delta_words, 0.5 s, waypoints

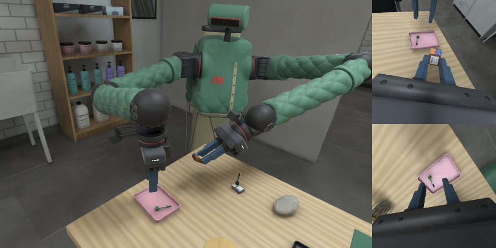R -67 403 468, -1 100 0, -29 -1 96, 38. L 76 389 570, -80 54 -26, -31 0 95, 24. Camera 499, 3 44 90, 100 -6 0

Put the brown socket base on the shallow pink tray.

R left 119 up 20 away 30 tipaway 0 open 50 L left 59 down 10 near 30 tipaway 4 ccw 3 tipright 10 close 24
